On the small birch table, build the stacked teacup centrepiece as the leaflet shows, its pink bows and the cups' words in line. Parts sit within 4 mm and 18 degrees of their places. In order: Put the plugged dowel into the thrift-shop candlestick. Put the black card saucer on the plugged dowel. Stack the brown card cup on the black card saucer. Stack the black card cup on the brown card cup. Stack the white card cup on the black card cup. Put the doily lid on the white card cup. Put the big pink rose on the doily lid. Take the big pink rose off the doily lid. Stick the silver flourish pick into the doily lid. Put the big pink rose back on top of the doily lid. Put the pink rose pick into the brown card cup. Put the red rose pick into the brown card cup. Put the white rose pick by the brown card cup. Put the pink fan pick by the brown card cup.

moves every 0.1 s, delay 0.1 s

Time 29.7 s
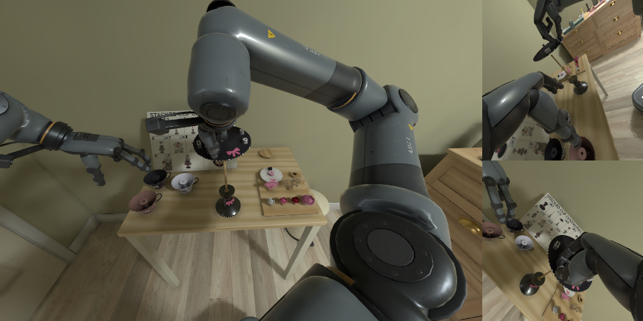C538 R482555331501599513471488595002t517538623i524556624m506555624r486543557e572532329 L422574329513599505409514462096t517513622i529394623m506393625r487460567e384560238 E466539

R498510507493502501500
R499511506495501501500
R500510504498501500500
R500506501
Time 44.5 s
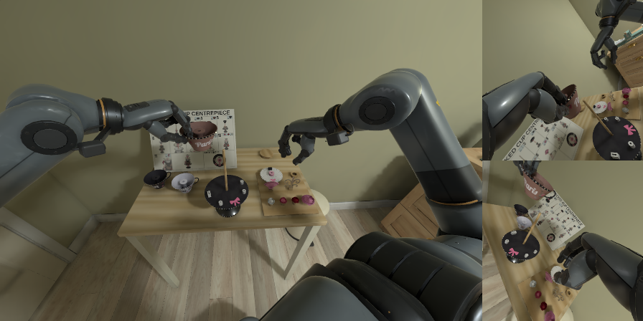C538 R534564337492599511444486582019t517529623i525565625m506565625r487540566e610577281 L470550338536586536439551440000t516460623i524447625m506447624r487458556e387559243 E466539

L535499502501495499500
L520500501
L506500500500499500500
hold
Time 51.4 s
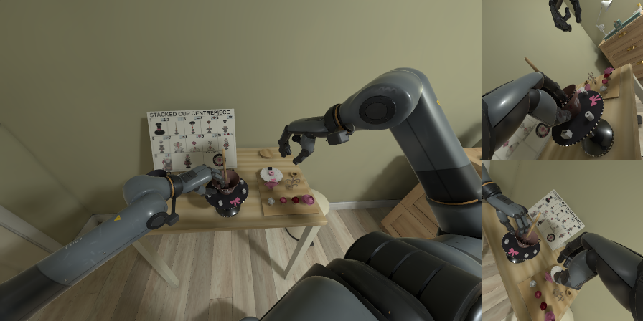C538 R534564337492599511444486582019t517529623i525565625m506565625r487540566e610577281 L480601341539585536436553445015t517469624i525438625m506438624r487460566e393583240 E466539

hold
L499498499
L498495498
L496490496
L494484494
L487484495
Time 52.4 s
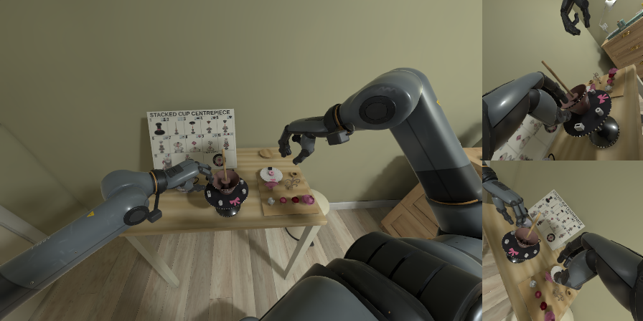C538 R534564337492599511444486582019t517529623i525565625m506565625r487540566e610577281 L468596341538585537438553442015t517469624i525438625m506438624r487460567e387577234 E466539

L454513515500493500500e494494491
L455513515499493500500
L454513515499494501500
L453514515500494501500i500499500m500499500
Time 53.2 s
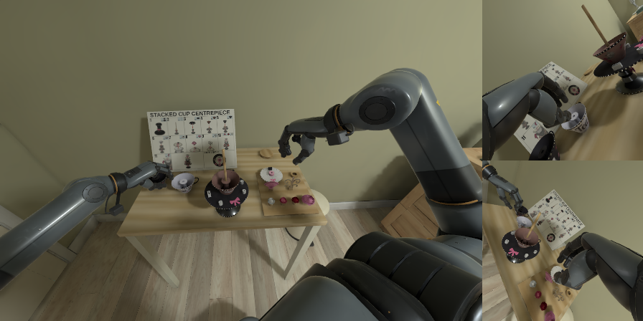C538 R534564337492599511444486582019t517529623i525565625m506565625r487540566e610577281 L427607355530585542451552430018t517470624i525436625m506436624r487460567e386578231 E466539

L454513515500493501500
L456512515500493500500t500501500
L458512514500494500500
L466510511500495500500e506498513
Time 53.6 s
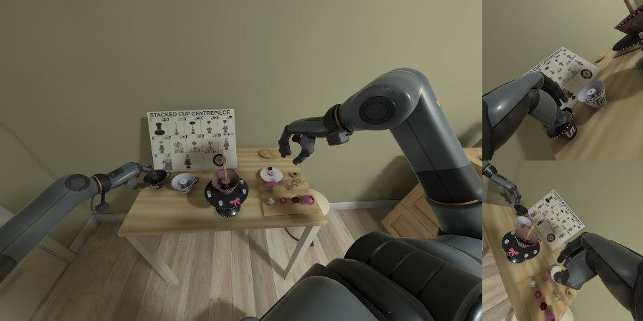C538 R534564337492599511444486582019t517529623i525565625m506565625r487540566e610577281 L407613362526585545458552426020t516471624i525435625m506435624r487460567e390581236 E466539

L477507507500496501500
L487503504
hold
hold
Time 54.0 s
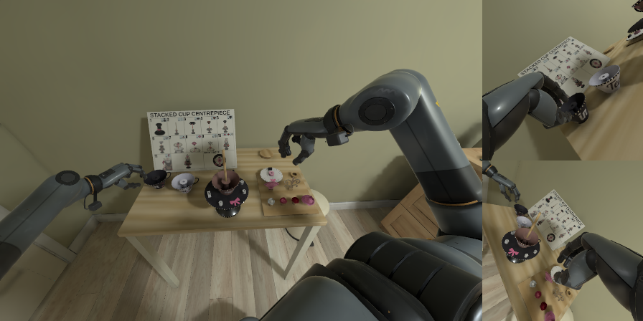C538 R534564337492599511444486582019t517529623i525565625m506565625r487540566e610578281 L398616365524586546460552424020t516472624i525435625m506435624r487460567e391580239 E466539

hold
L499504502499502500500
L498510505499505500500
L499516509500508500500
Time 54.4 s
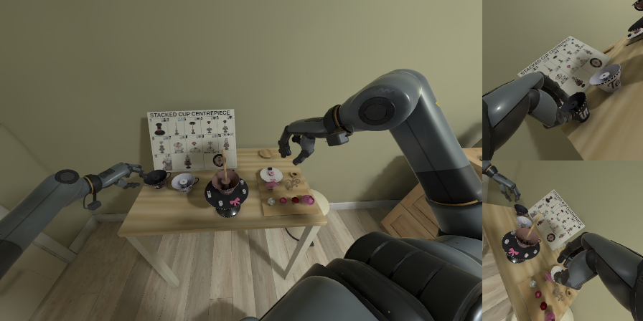C538 R534564337492599511444486582019t517529623i525565625m506565625r487540566e610578281 L398617366525586545459551425020t516472624i525435625m506435624r487460567e393580243 E466539

L500520511500509500500
L503519510500507500500
L505515507
L503510503
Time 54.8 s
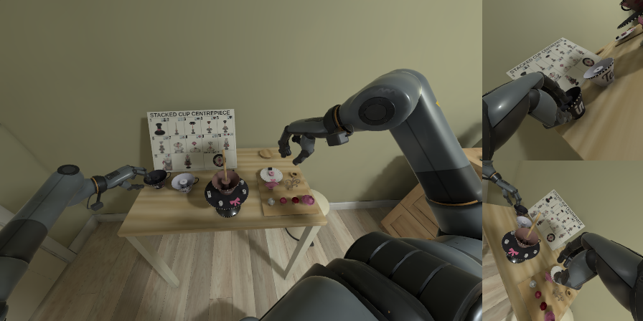C538 R534564337492599511444486582019t517529623i525565625m506565625r487540566e610578280 L399625370530586542451552430020t516472624i525435625m506435624r487460567e403578255 E466539

L501506501
L500503501
L500501501
hold
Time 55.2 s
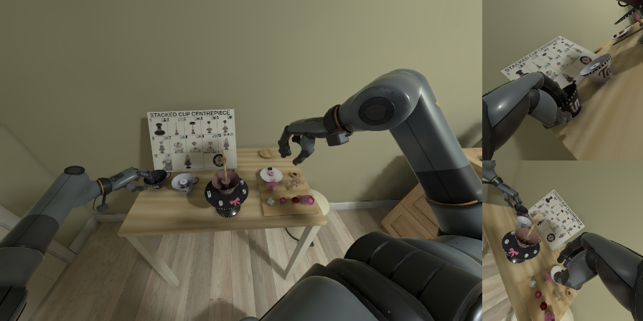C538 R534564337492599511444486582019t517529623i525565625m506565625r487540566e610578281 L399628371530586542451552430020t516472624i525435625m506435624r487460567e405577257 E466539

Lt500496500i500503500m500503500
Lt500494500i500505500m500505500
Lt500494500i500505500
Lt500494500i499505500m500505500
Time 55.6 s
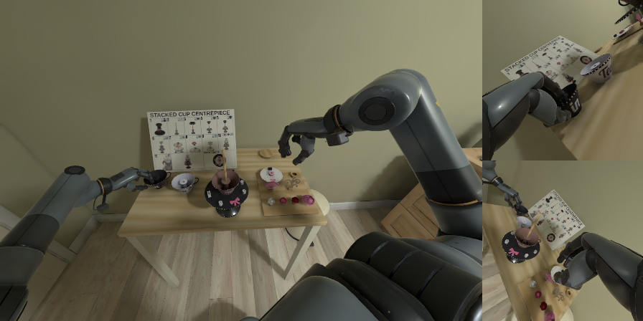C538 R534564337492599511444486582019t517529623i525565625m506565625r487540566e610578281 L399628371529586542451551430011t516467624i525439625m506439624r487460567e405577257 E466539

Lt500495500i499505500m500505500
Lt500495500i499506500m500505500
Lt500494500i499506500m500505500
Lt500498500m500501500
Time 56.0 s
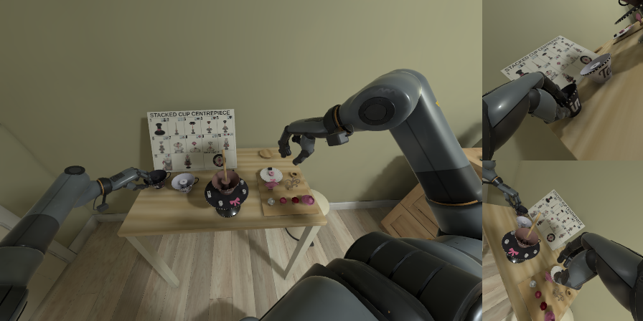C538 R534564337492599511444486582019t517529623i525565625m506565625r487540566e610578281 L399628371529586542451551430002t516462624i524445625m506444625r487460567e404577257 E466539

Lt502484493i499508496m500507496r500500499
Lt505469484i499515492m500514491r500500497
Lt507459475i498519489m500519488
Lt507461477m500518489r500500497
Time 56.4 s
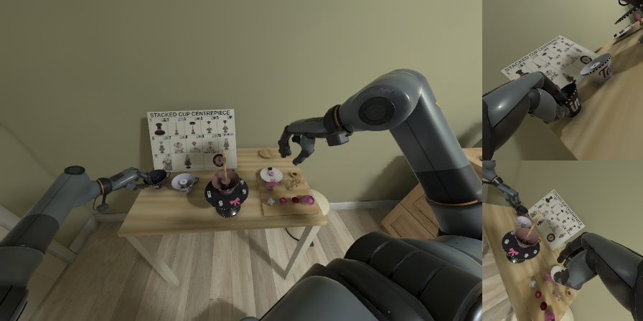C538 R534564337492599511444486582019t517529623i525565625m506565625r487540566e610578280 L399628371529586542451551430000t516459623i524446624m506445624r487460564e405577257 E466539

Lt507463478i498521490r500500497
Lr500500497
Lr500500497
L500499500
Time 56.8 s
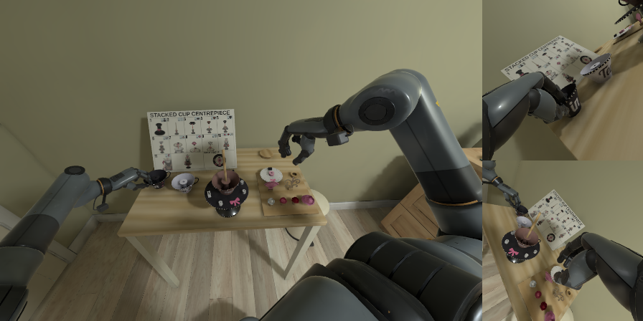C538 R534564337492599511444486582019t517529623i525565625m506565625r487540566e610578281 L399628371529586542451551430000t516459623i524445625m506445624r487460561e405577257 E466539

L500494500r500499497
L500488500
L504478498500499500500
L511470495500498500500r500499499
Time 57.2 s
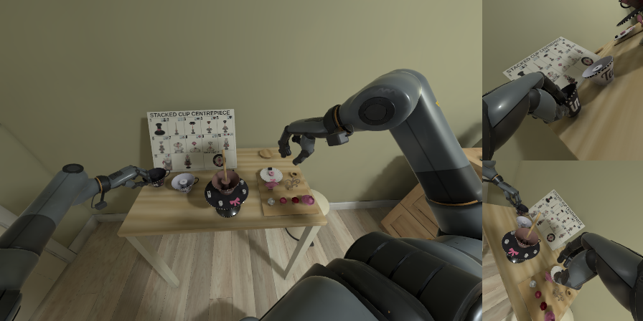C538 R534564337492599511444486582019t517529623i525565625m506565625r487540566e610578280 L400622370529586542451551429000t516459623i524445625m506445624r487459558e401578253 E466539

L520465491500497500500e473500468
L529463489500496499500e473493468
L535463487500496499500r500499499e476487471
L537461486501496499500e478480476
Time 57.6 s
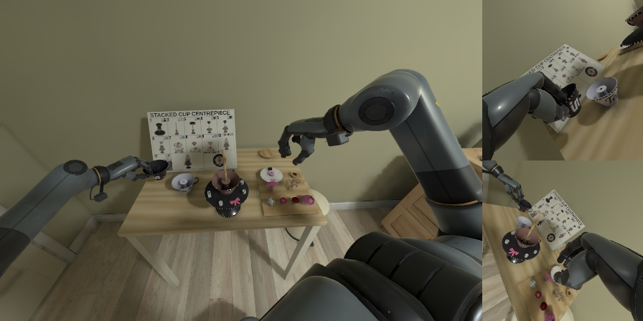C538 R534564337492599511444486582019t517529623i525565625m506565625r487540566e610578281 L411607366526586543456551426000t516459623i524445625m506445624r487458557e389576240 E466539

L537459486501495499500e481474481
L536461486500495499500e487477487
L536461487500495499500e492484490
L537461487500495499500e496493494
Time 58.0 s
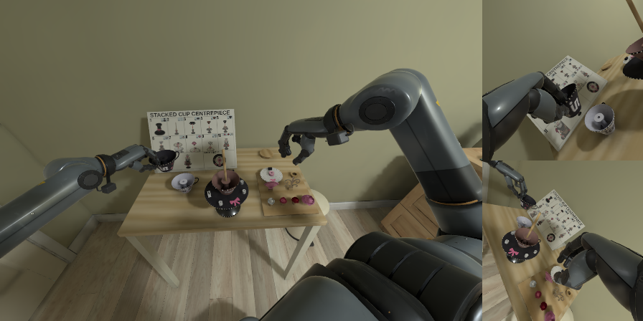C538 R534564337492599511444486582019t517529623i525565625m506565625r487540566e610578281 L426589360523586546462551423000t516459623i524445625m506445624r486457556e383566233 E466539

L536462486500495499500
L534461487500495500500
L535461487500495500500
L535460487500495499500
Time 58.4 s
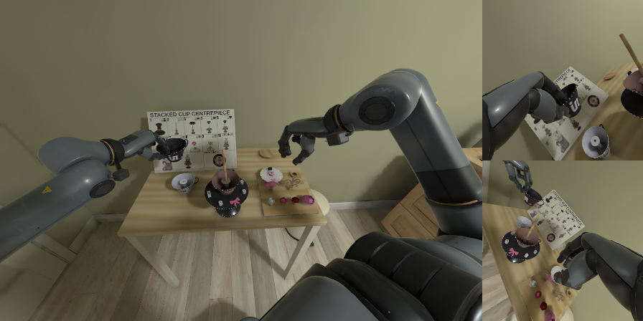C538 R534564337492599511444486582019t517529623i525565625m506565625r487540566e610577281 L441572354519586548468551420000t516459623i524445625m506445624r486457556e384565234 E466539

L535461487500495499500
L535461487500495500500
L536464486500494500500
L537468485500493500500
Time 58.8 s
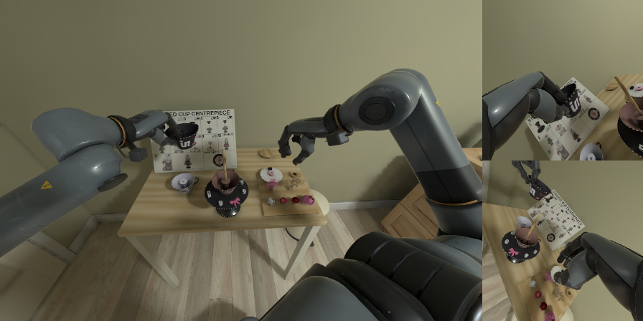C538 R534564337492599511444486582019t517529623i525565625m506565625r487540566e610577281 L457556348515586549476551418000t516459623i524445625m506445624r486457556e387562242 E466539

L542478484500491500500
L547490483500488500500e521488531
L549497482500485500500e526485534
L549499482500484500500
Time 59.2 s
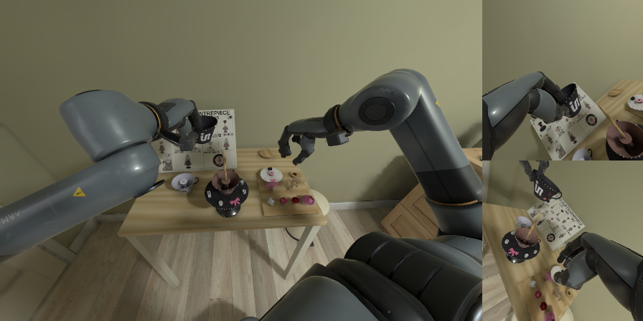C538 R534564337492599511444486582019t517529623i525565625m506565625r487540566e610578281 L476549340506586551491552415000t516459623i524445625m506445624r486457556e396556255 E466539

L539500485500487500500
L527500490499491501500
L513500495499495501500
hold
